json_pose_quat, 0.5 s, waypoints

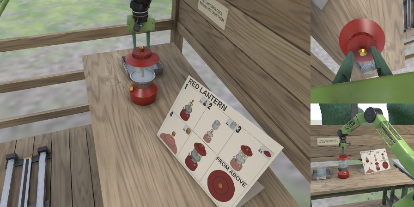R 986 87 284, 0 0 -100, -80 60 0, 47. Camera 368 -642 800, 52 54 -66, 72 -69 0
{"arm": {"position": [0.986, 0.087, 0.284], "rotation": [0.000, -0.450, 0.893, 0.000], "gripper": 0.047}}

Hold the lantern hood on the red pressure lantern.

{"arm": {"position": [0.952, 0.083, 0.368], "rotation": [0.097, -0.447, 0.888, -0.038], "gripper": 0.075}}
